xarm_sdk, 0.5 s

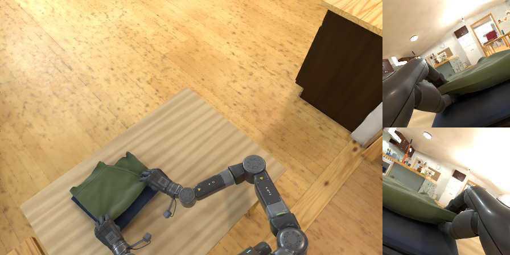R 708 -102 814, 74 20 -65, 66 -1 75, 3, tips 13 36 126, 21 54 126, 4 54 128, -13 50 123, -27 49 109. L 710 108 814, 73 -22 -65, -66 0 -75, 2, tips 19 -35 125, 22 -53 127, 6 -50 125, -13 -47 121, -27 -49 110. Base. Camera 256 113 1965, 34 -41 -85, -78 -63 -1
right.set_servo_cartesian([707.8, -101.7, 814.3, 130.7, -7.8, 98.2])
right.set_gripper_position(22)
right.move_thumb(12.7, 36.3, 125.5)
right.move_index(20.8, 53.7, 126.3)
right.move_middle(3.8, 53.9, 128.4)
right.move_ring(-13.0, 49.7, 122.9)
right.move_little(-27.3, 49.2, 109.4)
left.set_servo_cartesian([710.1, 107.6, 814.2, -130.7, -8.0, -99.5])
left.set_gripper_position(14)
left.move_thumb(19.4, -35.2, 125.4)
left.move_index(21.7, -53.2, 126.5)
left.move_middle(5.8, -50.3, 125.4)
left.move_ring(-12.7, -47.1, 121.2)
left.move_little(-27.2, -49.2, 109.7)
base.move(0.0, 0.0, 0.0)

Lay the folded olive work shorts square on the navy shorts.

right.set_servo_cartesian([696.4, -101.4, 810.5, 131.7, -7.7, 98.1])
right.set_gripper_position(0)
right.move_thumb(21.7, 84.8, 97.2)
right.move_index(18.2, 27.6, 112.4)
right.move_middle(5.4, 33.8, 117.0)
right.move_ring(-12.5, 48.0, 121.8)
right.move_little(-27.2, 49.2, 109.4)
left.set_servo_cartesian([697.9, 107.6, 810.2, -131.7, -7.8, -99.4])
left.set_gripper_position(0)
left.move_thumb(22.1, -81.8, 98.4)
left.move_index(17.6, -24.1, 111.1)
left.move_middle(4.7, -38.3, 118.9)
left.move_ring(-12.6, -47.7, 121.4)
left.move_little(-27.1, -49.2, 109.7)
base.move(-0.1, 0.0, 0.0)
